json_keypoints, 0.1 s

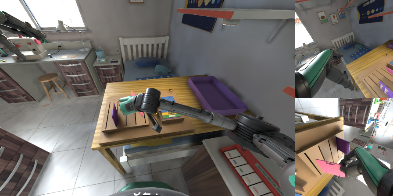R 446 61 184, 81 -5 -58, -18 92 -34, 0, tips 15 38 124, 24 49 125, 6 50 125, -10 42 56, -22 41 51. L 491 387 455, 25 -42 -87, -95 6 -30, 96, tips 15 12 123, 21 -106 124, 4 -106 125, -13 -107 122, -28 -104 102. Base. Head -2 41. Camera 104 -2 555, 73 -2 -69, -3 -100 0
{"right": {"points": [348.6, 67.5, 253.5, 448.1, 51.8, 187.6, 444.5, 70.3, 180.8], "thumb": [14.6, 38.3, 123.8], "index": [23.6, 49.1, 125.3], "middle": [6.1, 50.3, 125.2], "ring": [-10.0, 41.7, 56.5], "little": [-21.7, 40.8, 51.3]}, "left": {"points": [461.1, 437.2, 560.2, 435.9, 390.8, 437.8, 546.3, 383.5, 472.9], "thumb": [15.0, 12.0, 123.1], "index": [21.1, -105.7, 124.2], "middle": [4.0, -106.2, 125.3], "ring": [-12.6, -106.9, 121.5], "little": [-28.1, -104.4, 102.2]}, "base": [0.0, 0.0, 0.000], "head": [-0.030, 0.711]}

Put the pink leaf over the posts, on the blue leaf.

{"right": {"points": [365.7, 40.7, 249.3, 465.4, 13.6, 187.4, 461.3, 30.1, 176.9], "thumb": [21.3, 78.0, 100.9], "index": [17.0, 28.1, 114.2], "middle": [4.1, 29.8, 112.0], "ring": [-10.0, 43.7, 55.5], "little": [-21.7, 41.8, 50.3]}, "left": {"points": [461.0, 436.9, 560.4, 435.8, 390.5, 438.0, 546.2, 383.2, 473.0], "index": [21.1, -105.6, 124.3]}, "base": [0.0, 0.1, 0.000]}
